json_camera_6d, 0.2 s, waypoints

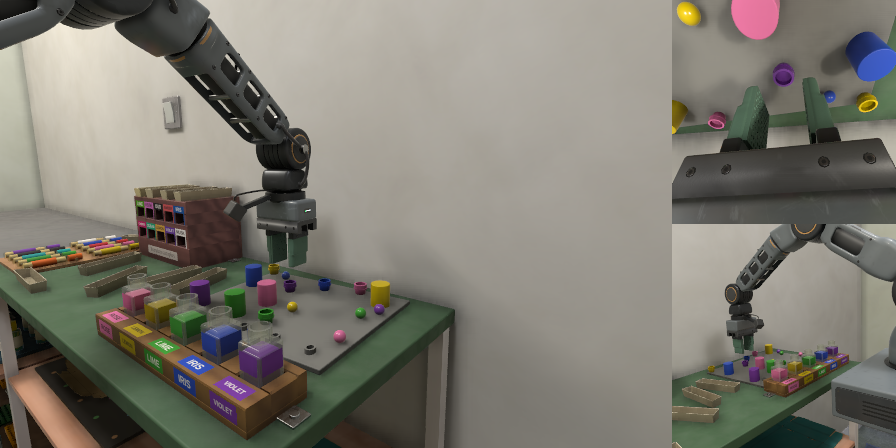R -86 58 684, 1 98 18, -82 -9 56, 35. Base. Camera 250, -1 -98 -18
{"arm": {"position": [-0.086, 0.058, 0.684], "rotation": [-0.571, 0.153, -0.807, -0.821, -0.091, 0.564], "gripper": 0.035}, "base": [0.000, 0.000, 0.000]}

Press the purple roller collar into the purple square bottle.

{"arm": {"position": [-0.084, 0.097, 0.692], "rotation": [-0.570, 0.154, -0.807, -0.821, -0.091, 0.563], "gripper": 0.035}, "base": [0.000, 0.000, 0.000]}
